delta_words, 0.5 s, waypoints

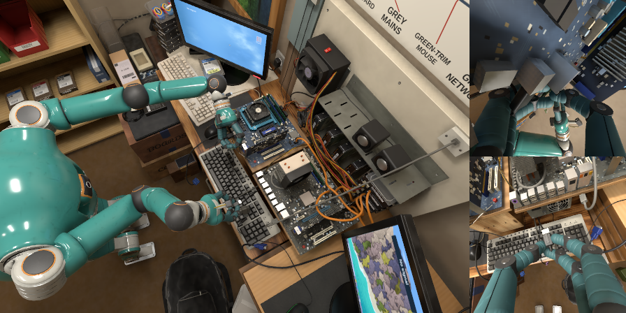R 6 806 194, 57 76 31, 31 15 -94, 0, tips 0 -10 145, 12 13 146, -12 0 144. L 10 811 401, 26 51 -82, 69 -69 -20, 0, tips 0 11 131, 12 -5 132, -12 2 129. Base. Camera 1776, 2 91 42, 100 -2 0

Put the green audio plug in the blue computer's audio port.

R right 0t500519490i500485494m500491495 L right 9 away 5 tipaway 0 open 1t500489493i500512493m500505498 B500500500
